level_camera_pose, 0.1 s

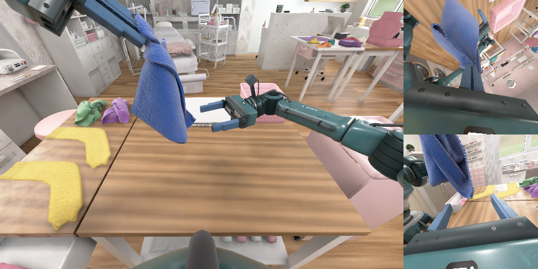R 23 260 385, -95 4 -32, -32 -1 95, 90. L -93 39 273, 74 64 20, 36 -63 69, 3. Base. Head 0 40. Camera 1278, 0 64 77, 100 0 0
R506565346405504468468499595090 L477510318574564520536437569003 B500500500 E500500

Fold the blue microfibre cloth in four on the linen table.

R505564345405504468468499595090 L477510318574564520536437569000
